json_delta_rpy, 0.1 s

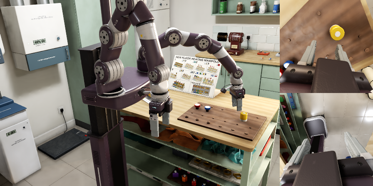R 330 -249 269, 0 0 -100, 0 -100 0, 94. L 528 433 96, 9 7 -99, 54 -84 -1, 53. Base. Camera 693 -1024 759, -46 81 -37, 88 48 -6

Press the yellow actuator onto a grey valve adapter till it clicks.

{"left": {"position": {"x": 11.2, "y": -0.9, "z": -5.1}, "rotation": {"roll": -0.1, "pitch": 0.6, "yaw": -1.4}, "grip": 0.64}}
